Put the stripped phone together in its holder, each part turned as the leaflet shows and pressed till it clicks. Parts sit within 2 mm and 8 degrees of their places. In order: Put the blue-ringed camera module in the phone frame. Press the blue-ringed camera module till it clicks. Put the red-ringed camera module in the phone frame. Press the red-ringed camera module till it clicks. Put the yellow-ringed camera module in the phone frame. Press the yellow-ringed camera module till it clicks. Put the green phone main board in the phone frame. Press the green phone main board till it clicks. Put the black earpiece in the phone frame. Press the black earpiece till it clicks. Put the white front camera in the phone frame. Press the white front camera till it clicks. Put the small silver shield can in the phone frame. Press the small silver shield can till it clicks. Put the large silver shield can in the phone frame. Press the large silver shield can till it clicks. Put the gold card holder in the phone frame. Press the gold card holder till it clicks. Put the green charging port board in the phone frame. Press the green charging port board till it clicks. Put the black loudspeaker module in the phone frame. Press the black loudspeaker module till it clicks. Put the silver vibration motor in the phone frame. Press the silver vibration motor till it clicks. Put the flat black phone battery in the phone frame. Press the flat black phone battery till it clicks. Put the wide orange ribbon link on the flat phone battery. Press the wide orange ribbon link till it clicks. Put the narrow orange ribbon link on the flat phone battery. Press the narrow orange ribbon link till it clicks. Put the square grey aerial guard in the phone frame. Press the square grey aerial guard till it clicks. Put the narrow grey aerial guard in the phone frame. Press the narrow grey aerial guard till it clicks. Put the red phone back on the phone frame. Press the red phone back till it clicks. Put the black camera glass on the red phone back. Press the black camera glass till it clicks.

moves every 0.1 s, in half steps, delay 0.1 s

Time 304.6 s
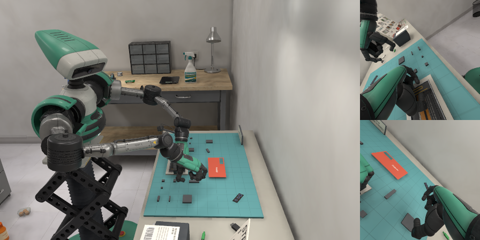C524 R506663479500600500600500510033t515514609i515580610m506544574r490540566l478539559e413596430 L489680526489599500506500600014t517473607i517433608m507457570r490458561l479461555e459620622

Lt501500500l500500502
Lm499500502r500502503l500500502
Lt501496500i501504500m499500502r500500502l500499503
L502500500498500499500t500495500i500505500
L502500500497500497500i501505500r500500501
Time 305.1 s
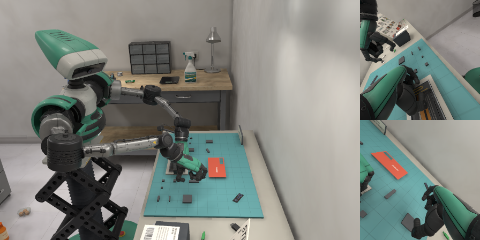C524 R506663479500600500600500510033t515514609i515580610m506544574r490540566l478539559e413596430 L489680525490599500506501600009t518470607i518436608m506457574r490459566l479461559e459620622

L502500500497500495500i501505500
L504500499495500495500t500499500i501505500
L504500499495500495500t500498500i500505500
L504500501497500495500t500497500i500505500
L504500501497500495500t500497500i500505500
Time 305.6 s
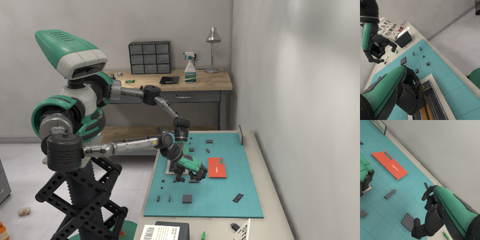C524 R506663479500600500600500510033t515514609i515580610m506544574r490540566l478539559e413596430 L490681525494600496506504600002t517467607i518443608m506456574r490460566l479461560e458621624

L504500499495498497500t500497499i500506499
L502500500495498497500t500497499i501505499
L502500500497500495500t500497500
L504500499497500495500t500497500
L504502499497500497500t500497500
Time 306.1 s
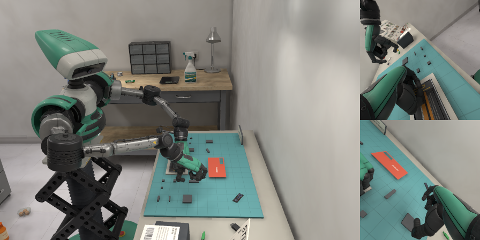C524 R506663479500600500600500510033t515514609i515580610m506544574r490540566l478539559e413596430 L491681525499600492506508600000t517462606i519448608m506456574r490460566l479461560e458622625

L502506500t500496500
L500510502t500496500
L500514502t500496500
L499518502t500499499i500502499m500500499r500500499l500500499
L499522502t501497498i501505498m500500497r500500497l500500498
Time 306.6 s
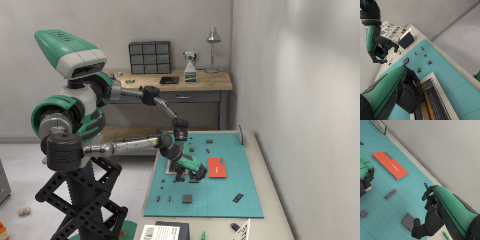C524 R505663480500600500600500510033t515514609i515580610m506544574r490540566l478539559e413596430 L491681525500600491505509599000t517459606i519448607m506456574r490460566l478461560e457622626

L499526502t501496497i501506497l501500497
L499530504m500500497r500500497
L497534507m500500497r500500497l501499497
L497536507t501495499m500500497r500500497
L497540507
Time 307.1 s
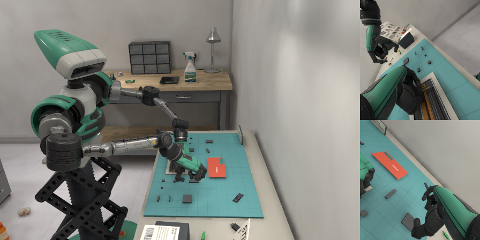C524 R505663480500600500600500510033t515514609i515580610m506544574r490540566l478539559e413596430 L491682525500600490505510599000t517460603i520449605m506456569r490460561l479460555e457623626

L502502500502500501500m500500497r500499497l500500498
hold
Lm500500497r500499497l500499498
L499504502m501500497l500499498
Lr500499498
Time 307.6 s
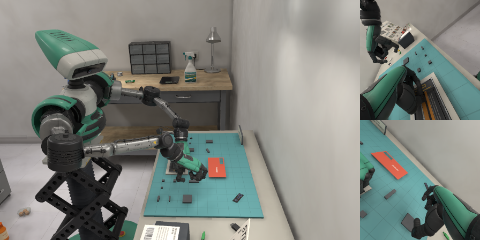C524 R506663480500600500600500510033t515514609i515580610m506544574r490540566l478539559e413596430 L492681525500600491505509599000t517460605i520449606m506456565r490459557l478459552e457623626

Lm500499498l500499499
L498498500r500499499l500499499
L499488502r499499499
L498482500
L500486500
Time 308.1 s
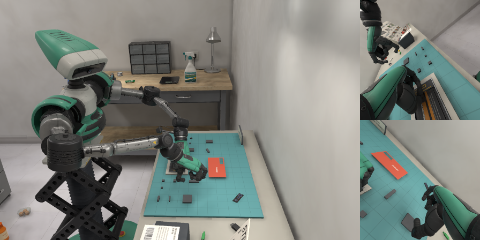C524 R506663479500600500600500510033t515514609i515580610m506544574r490540566l478539559e413596430 L491679525499600491505509599000t517460605i520449606m506455563r490457556l478458551e457622626

L500494500r500499500
hold
hold
L500502500
L500506500t500499500i500501500m500500499r500500499
L500508500m500500501r500501501l501501501
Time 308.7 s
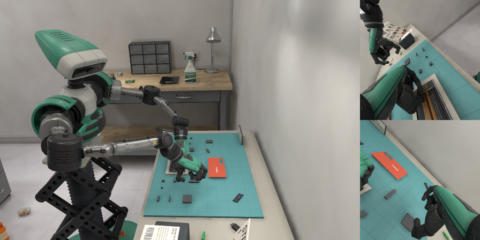C524 R506663479500600500600500510033t515514609i515580610m506544574r490540566l478539559e413596430 L492679525499600491505509599000t517460605i520449607m506455563r490457556l478458551e457622626

L500510500t500499500m500501503r500501503l501501502
L500512500m500501504r500501503l501501503
L499510502r500501503
L499510502m500500502
L499514502502500501500t501497498i501503498l500501501
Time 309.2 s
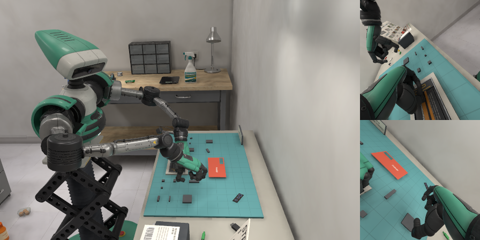C524 R506663479500600500600500510033t515514609i515580610m506544574r490540566l478539559e413596430 L492681525500600491505509599000t517460605i520449607m506456567r490459560l479459554e457623626

L499518502t501495497i501506497m500500499r500500499l500500499
L499522502t501495498m500499498r500499498l500499498
L497524505m500500497r500499497
L497528505m500499497l500499498
L497532505r500499498
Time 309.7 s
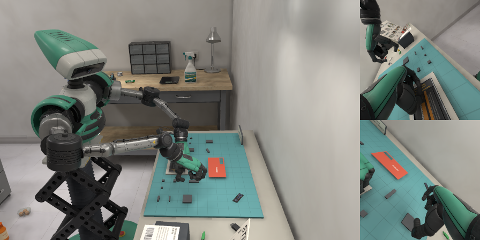C524 R505663480500600500600500510033t515514609i515580610m506544574r490540566l478539559e413596430 L492682525499600491505509599000t517460604i520449606m506456564r490458557l478459552e457623625

L497536507
L497540507
L497544507
L496548507
L504502499500500500500
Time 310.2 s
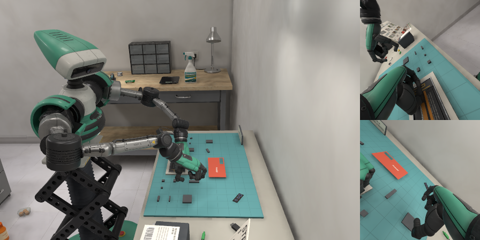C524 R505663480500600500600500510033t515514609i515580610m506544574r490540566l478539559e413596430 L492682525500600490505510599000t517460603i520449604m506455563r490457556l478458551e457624625

L502502500502502501500
hold
L499506502500500500500
hold
hold
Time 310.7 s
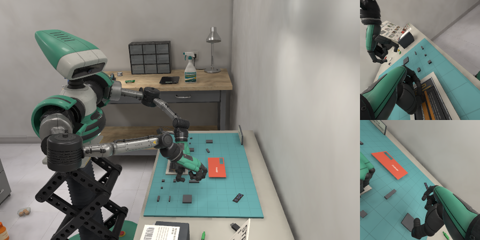C524 R505663480500600500600500510033t515514609i515580610m506544574r490540566l478539559e413596430 L492681525499600491505509599000t517460605i520450606m506455563r490457556l478458551e457624625

L499494502502502500500
L497482503
L498482500500500500500t501496499i500503499m500500498r500499499l500499499
Lt501499500i500501500m500500501r499500500l501500500
Lm500501503r500501502l501501502
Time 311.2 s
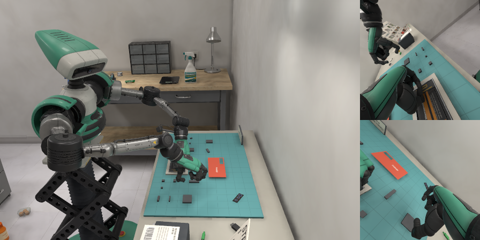C524 R506663479500600500600500510033t515514609i515580610m506544574r490540566l478539559e413596430 L492679525499600492506508600000t517460606i519450607m506455562r490457556l478458551e457623626

Lm500501504r500502503l501502503
R500502502 L500498500i500501499m500500502r500501502l500500501
R504506509 L500482502t500504500i499494500m500500502r500500502l501501502
R511510520502502500500 L501460506500498500500t500512500i498483501m500500502r500501504l501501504
R517510535502504500500 L506442523500490500500t499519501i497479501m500502505l500501503e500466527
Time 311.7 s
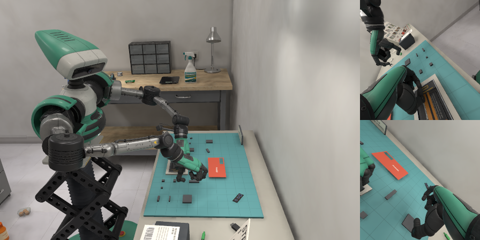C524 R507664482500600500600500509033t515514609i515580610m506544574r490540566l478539559e415596431 L492675526499600492505508600001t517465606i519442608m506456567r490459560l479460555e457621627

R521510546502504500500 L512436542502482500500i498482500m500502505
R527508551502504500500 L518448566502472501500t499510501i499491499m500500506r500500502l500500502
R529508555502506500500 L522468583502464501500t500503499r500500502
R528508557502506500500 L524484593502460501500t500501499r500500502
R527506555504504499500 L525494595502460501500r500500502l500500502e459480571
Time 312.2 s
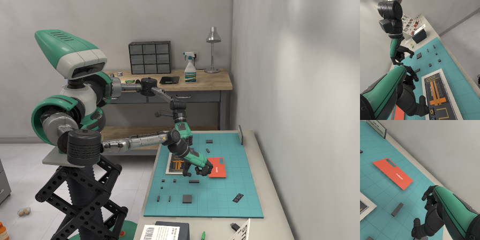C524 R514667496500600502600500505033t515514609i515580610m506544574r490540566l478539559e427596439 L497663544501600494477506597025t517481606i517425607m506457574r490459564l478460558e451613644

R527506555504504499500e542498539 L525498595502460501500i500501500e458480565
R527506555502506500500 L526500594502460501500e456484558
R527506555501506498500 L526500594502460501500l501501500
R529506555501506498500 L526498594502460501500
R529508555504504499500 L525500595504460501500
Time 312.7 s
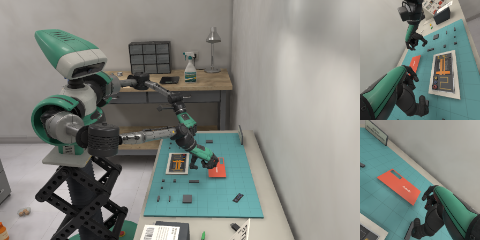C524 R522669511501600505600499500033t515514609i515580610m506544574r490540566l478539559e439597450 L504663570502600496442504582025t516481606i517426607m506456574r490459566l479461559e439609659

R527508555504504499500 L525500595504460501500
R527506555502506500500 L526500594502458501500
R527506555501506498500 L526500594502458501500
R527508555503504497500e529506553 L525500597503460503500
R527510553504504499500 L525500595503460503500
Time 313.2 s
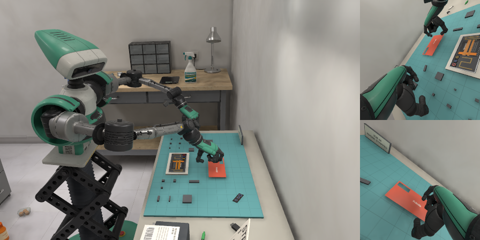C524 R530671526501600507600499496033t515514609i515580610m506544574r490540566l478539559e447600464 L511663597501600499416501554025t516481606i517426607m506456574r490459566l479461559e428607668

R526512549502506500500 L525498587502464501500e475488516
R520516542501504498500 L522498577500468502500
R516516531501502498500 L516498560500474502500
R511516520 L511500545502480501500
R504512509 L506500527502488500500
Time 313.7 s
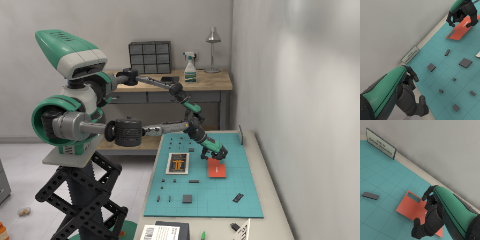C524 R535675536502600509600499492033t515514609i515580610m506544574r490540566l478539559e452604475 L516663615499600500404499528025t516481606i517426607m506456574r490459566l479461559e423606671

R500508502 L504500516500494500500
R500504500 L502498508500496500500
hold
R500500500
L500500500
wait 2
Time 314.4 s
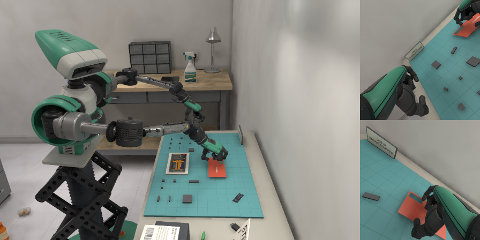C524 R535676537502600509600499492033t515514609i515580610m506544574r490540566l478539559e452605476 L517663618499600500403499525025t516481606i517426607m506456574r490459566l479461559e423606671

R498510499500502500500
R497520497
R497522497
R500516498
R500510500
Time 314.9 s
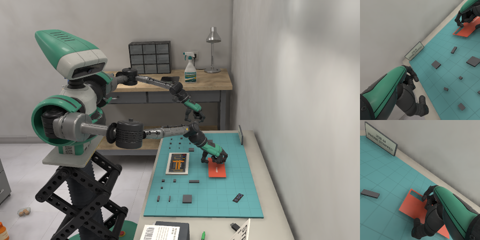C524 R535681536502600509600499492033t515514609i515580610m506544574r490540566l478539559e452607476 L517663618499600500403499525025t516481606i517426607m506456574r490459566l479461559e423606671

R500506500
hold
hold
Rt500499501
hold
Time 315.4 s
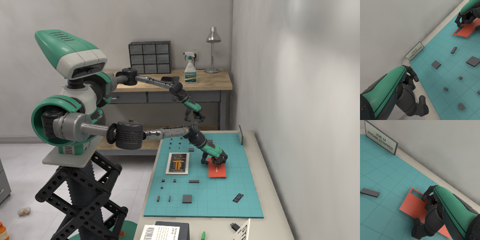C524 R535681536502600509600499492033t515514609i515580610m506544574r490540566l478539559e452607476 L517663618499600500403499525025t516481606i517426607m506456574r490459566l479461559e423606671

Rt501500500i501497497
Rt500502500i500498500
Rt500505499i500496500m500500499r500500498l501500499
Rt500505499m500500497r500500497l501500497
Rr500500497
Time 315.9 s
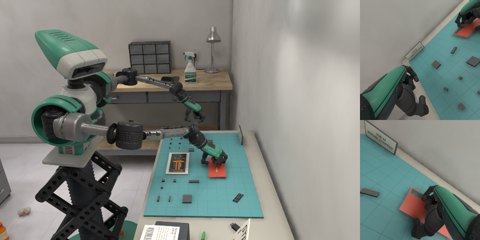C524 R535681536502600509600499492031t515515609i516578610m506544573r490540565l479539558e452607476 L517663618499600500403499525025t516481606i517426607m506456574r490459566l479461559e423606671

Rm500500497r500500497l500500497
Rm500500497r500500497l500501498
Ri500496499m500500497r500501498
Rr500501498l500501499
hold
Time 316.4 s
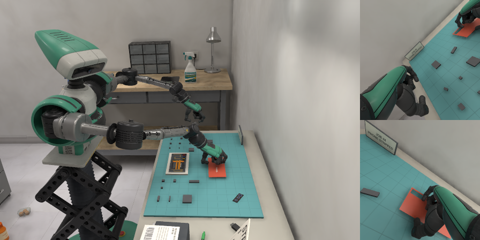C524 R535681536502600509600498492031t515515608i516578609m506544568r490541561l479540555e452607476 L517663618499600500403499525025t516481606i517426607m506456574r490459566l479461559e423606671

hold
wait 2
R500500500
R500498500
R500494500
R500494500t500504499m500500499
